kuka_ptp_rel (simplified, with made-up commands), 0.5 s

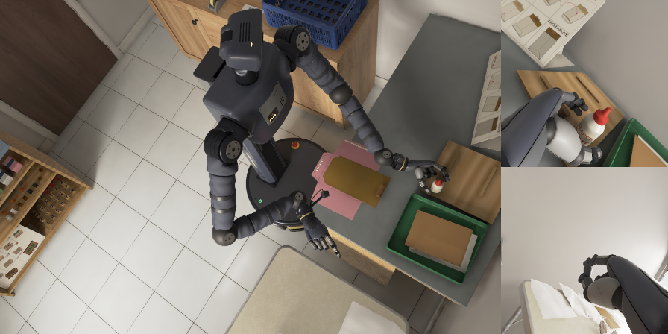R joints 21 49 -72 111 -48 -93 108, 486 -304 893, 64 -38 -67, 58 -35 74, 0, tips 33 78 94, 29 110 122, 5 40 64, -10 37 58, -22 38 55. L joints 26 8 -40 63 -54 -43 164, 702 121 846, 83 -41 -37, -44 -90 1, 63, tips 15 -8 125, 23 -86 126, 7 -85 125, -10 -40 66, -22 -39 59. Torso joints 770. Base. Camera 717 -478 2454, -40 18 -90, 81 53 -25

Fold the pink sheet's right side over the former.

L: PTP_REL {A1 -6.76, A2 6.38, A3 1.52, A4 17.86, A5 7.97, A6 -4.59, A7 -11.09}
L: GRIP(62.9)
